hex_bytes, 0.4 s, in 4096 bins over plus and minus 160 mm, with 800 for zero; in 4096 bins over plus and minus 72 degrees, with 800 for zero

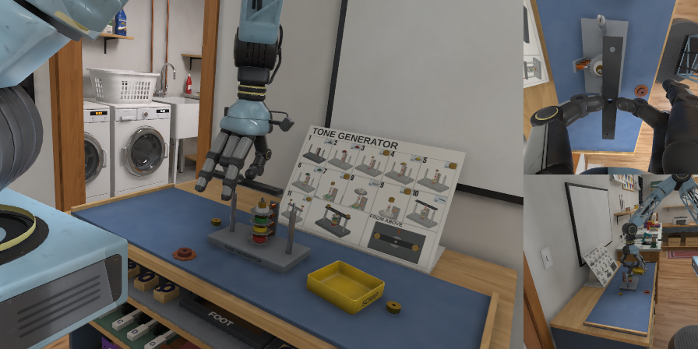R -17 239 828, 0 100 0, -57 0 -83, 18, tips 0 -23 158, 30 95 176, 0 19 160, -30 106 172. Camera 411, 2 26 97, 100 -9 0

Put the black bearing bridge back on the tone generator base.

9B67137F8800800800FA68008008008008008008008008008007EB806
